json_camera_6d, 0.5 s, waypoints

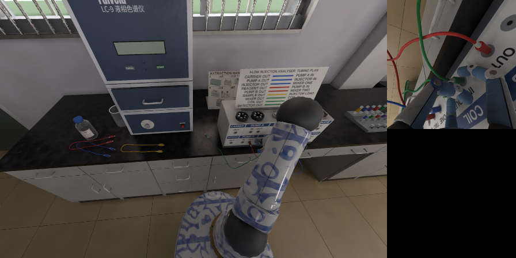R 430 106 864, -3 26 96, -3 -96 26, 31, tips 0 29 102, 19 10 136, -18 9 135. Base. Head -5 47. Camera 748, 0 -68 -73
{"arm": {"position": [0.430, 0.106, 0.864], "rotation": [-0.999, 0.026, -0.034, -0.034, -0.964, 0.263], "gripper": 0.031, "thumb": [0.000, 0.029, 0.102], "index": [0.019, 0.010, 0.136], "middle": [-0.018, 0.009, 0.135]}, "base": [0.000, 0.000, 0.000], "head": [-0.086, 0.821]}

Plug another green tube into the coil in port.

{"arm": {"position": [0.432, 0.105, 0.864], "rotation": [-0.999, 0.025, -0.034, -0.033, -0.964, 0.263], "gripper": 0.031, "thumb": [0.000, 0.028, 0.102], "index": [0.021, 0.010, 0.141], "middle": [-0.020, 0.001, 0.141]}, "base": [0.000, 0.000, 0.001], "head": [-0.087, 0.821]}
